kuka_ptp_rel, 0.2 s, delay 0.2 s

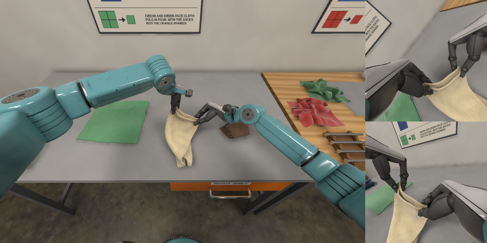R joints 45 29 -48 81 73 -40 36, 562 -54 918, -14 78 -61, 99 11 -8, 1, tips 14 34 125, 22 49 125, 4 51 127. L joints 82 14 -82 74 54 -71 50, 583 30 961, -14 3 -99, -96 22 14, 0, tips 12 -36 126, 21 -49 125, 4 -52 126. Torso joints 345. Base. Head 0 49. Camera 133 0 1398, 66 0 -75, 0 -100 0

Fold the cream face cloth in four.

R: PTP_REL {A1 3.26, A2 2.17, A3 -1.76, A4 5.29, A5 -3.29, A6 -4.15, A7 5.61}
R: GRIP(0.0)
L: PTP_REL {A1 0.62, A2 2.53, A3 0.51, A4 6.04, A5 -0.86, A6 -1.38, A7 1.99}
SET_torso({t1 -0.8})
